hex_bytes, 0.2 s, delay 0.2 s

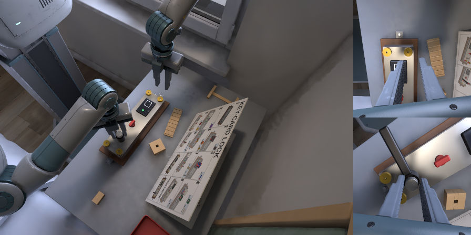R -176 751 311, 0 100 0, 96 0 30, 30. L -20 675 486, 0 100 0, 92 0 -40, 28. Base. Camera 852, 5 89 45, 100 -5 0

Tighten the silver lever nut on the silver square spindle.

80080080080A7FB28DC43800800800800800800C71800800800
